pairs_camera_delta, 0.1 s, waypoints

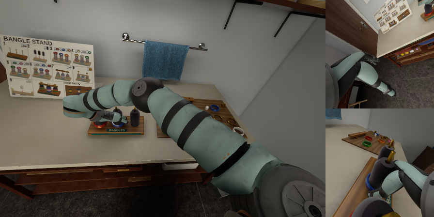R -215 61 610, -8 39 92, 99 12 4, 55, tips 12 6 104, 18 73 105, 4 73 105. L -479 208 -10, -14 74 66, 58 60 -55, 81, tips 13 10 103, 18 -89 104, 3 -90 105. Base. Head -37 31. Camera 520, 14 -74 -66

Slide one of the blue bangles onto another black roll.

R: position x=+0 y=+0 z=-1 rotation rx=-0.1 ry=+0.3 rz=+0.4 grip=+1 thumb thumb_x=+0 thumb_y=-1 thumb_z=+0 index index_x=+0 index_y=+1 index_z=+0 middle middle_x=+0 middle_y=+1 middle_z=+0 | L: position x=+1 y=+0 z=+0 rotation rx=-0.2 ry=+0.0 rz=+0.0 | base forward=+0 left=+0 turn_left=+0.0 | head pan=+0.1 tilt=+0.0
